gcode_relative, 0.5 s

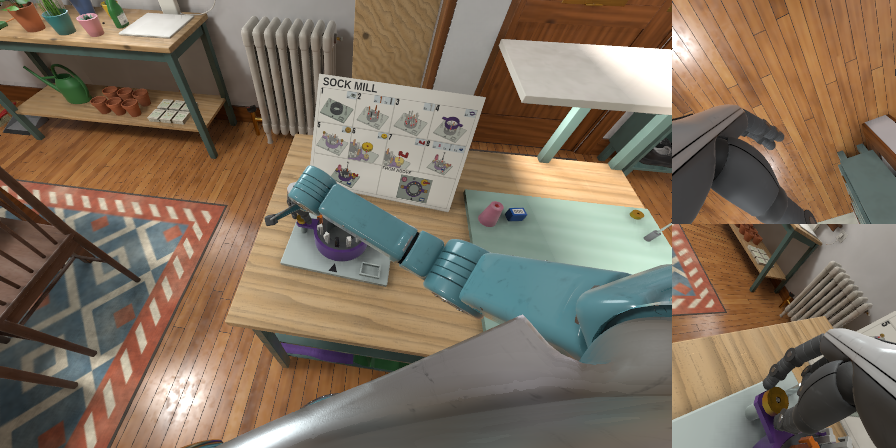R 553 -102 855, -1 1 -100, 100 -6 -1, 3, tips 1 33 124, 30 57 125, 6 45 69. L -259 381 640, -95 20 -25, -27 -9 96, 96, tips 15 12 123, 21 -106 124, 4 -106 125. Base. Head -21 54. Camera 113 -26 1427, 55 -21 -81, -36 -93 0

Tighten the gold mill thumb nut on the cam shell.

T1 G91 G1 X0.0 Y0.0 Z0.0 A0.0 B0.0 C0.0 S0.0
T1 M100 (thumb) 7.4 -1.1 -0.6
T1 M100 (index) -4.7 0.2 -1.0
